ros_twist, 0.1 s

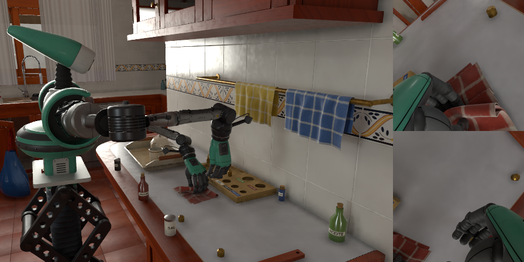R 459 -355 198, 0 76 -65, 0 -65 -76, 33, tips 15 22 125, 21 71 125, 4 71 125, -12 72 122, -28 74 110. L 484 -128 14, -1 -2 -100, -9 100 -2, 11, tips 17 -40 121, 20 -64 124, 4 -67 124, -13 -75 122, -28 -77 110. Base. Camera -86 -1313 591, 43 87 -23, 90 -45 -1

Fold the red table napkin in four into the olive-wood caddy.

right_twist: {linear: {x: 0.000, y: 0.000, z: 0.000}, angular: {x: 0.00, y: 0.00, z: 0.00}}
right_gripper: {position: 0.033}
right_thumb: {thumb_x: 0.000, thumb_y: 0.000, thumb_z: 0.000}
right_index: {index_x: 0.000, index_y: 0.000, index_z: 0.000}
right_middle: {middle_x: 0.000, middle_y: 0.000, middle_z: 0.000}
right_ring: {ring_x: 0.000, ring_y: 0.000, ring_z: 0.000}
right_little: {little_x: 0.000, little_y: 0.000, little_z: 0.000}
left_twist: {linear: {x: 0.000, y: 0.000, z: 0.000}, angular: {x: 0.00, y: 0.00, z: 0.00}}
left_gripper: {position: 0.017}
left_thumb: {thumb_x: 0.000, thumb_y: 0.000, thumb_z: 0.000}
left_index: {index_x: 0.000, index_y: 0.000, index_z: 0.000}
left_middle: {middle_x: 0.000, middle_y: 0.000, middle_z: 0.000}
left_ring: {ring_x: 0.000, ring_y: 0.011, ring_z: 0.001}
left_little: {little_x: 0.000, little_y: 0.013, little_z: 0.001}
cmd_vel: {linear: {x: 0.000, y: 0.000}, angular: {z: 0.00}}
